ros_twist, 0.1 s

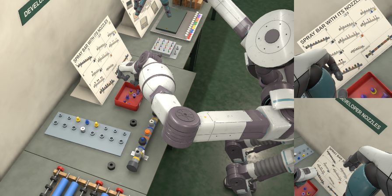R 682 -194 501, 0 0 -100, 100 0 0, 119, tips 21 -14 152, 30 130 154, 6 130 155. L 784 -88 148, 6 -3 -100, -91 40 -7, 11, tips 24 -36 133, 26 -81 135, 8 -54 93. Base. Camera 605 1161 1398, 4 -68 -73, -99 -10 4

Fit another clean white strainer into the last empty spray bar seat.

right_twist: {linear: {x: 0.000, y: 0.000, z: 0.000}, angular: {x: 0.00, y: 0.00, z: 0.00}}
right_gripper: {position: 0.119}
right_thumb: {thumb_x: 0.000, thumb_y: 0.000, thumb_z: 0.000}
right_index: {index_x: 0.000, index_y: 0.000, index_z: 0.000}
right_middle: {middle_x: 0.000, middle_y: 0.000, middle_z: 0.000}
left_twist: {linear: {x: 0.149, y: 0.190, z: 0.001}, angular: {x: 0.00, y: 0.00, z: 0.10}}
left_gripper: {position: 0.011}
left_thumb: {thumb_x: 0.000, thumb_y: 0.000, thumb_z: 0.000}
left_index: {index_x: 0.000, index_y: 0.000, index_z: 0.000}
left_middle: {middle_x: 0.000, middle_y: 0.000, middle_z: 0.000}
cmd_vel: {linear: {x: 0.000, y: 0.000}, angular: {z: 0.00}}
